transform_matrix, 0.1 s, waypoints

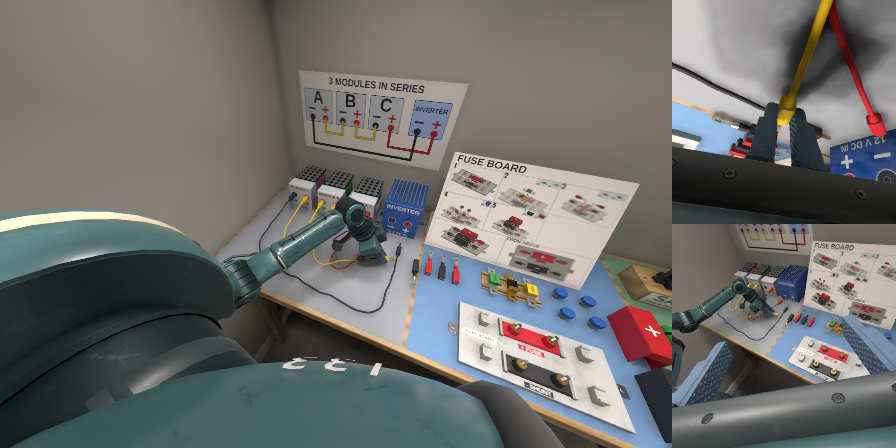R 269 -326 480, 59 70 -40, 76 -65 -2, 110. L 529 164 34, 28 -42 -86, 84 55 1, 14. Base. Head 34 43. Camera 98 46 566, 61 40 -68, 55 -83 0
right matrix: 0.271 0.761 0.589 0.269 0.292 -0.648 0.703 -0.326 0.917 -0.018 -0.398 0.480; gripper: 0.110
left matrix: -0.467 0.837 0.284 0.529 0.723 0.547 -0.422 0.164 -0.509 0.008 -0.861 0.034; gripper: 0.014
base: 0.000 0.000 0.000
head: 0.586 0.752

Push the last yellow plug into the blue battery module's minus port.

left matrix: -0.467 0.838 0.283 0.530 0.723 0.546 -0.423 0.165 -0.509 0.007 -0.861 0.077; gripper: 0.000
head: 0.581 0.751
